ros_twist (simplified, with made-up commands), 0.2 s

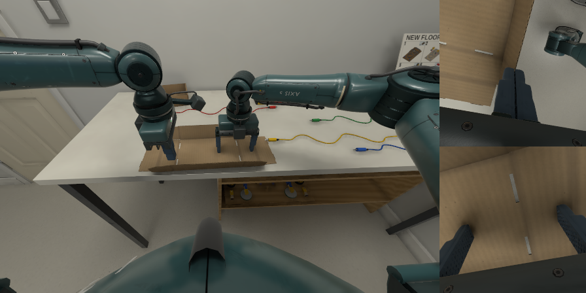R 475 -78 864, 0 0 -100, 1 -100 0, 100. L 386 105 938, 2 -1 -100, -100 -2 -2, 0. Base. Camera 109 -5 1226, 72 -4 -69, -6 -100 0

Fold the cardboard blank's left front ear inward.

right_twist: {linear: {x: 0.000, y: 0.000, z: 0.000}, angular: {x: 0.00, y: 0.00, z: 0.00}}
right_gripper: {position: 0.100}
left_twist: {linear: {x: -0.098, y: 0.130, z: -0.067}, angular: {x: 0.00, y: 0.00, z: 0.00}}
left_gripper: {position: 0.000}
cmd_vel: {linear: {x: 0.000, y: 0.000}, angular: {z: 0.00}}
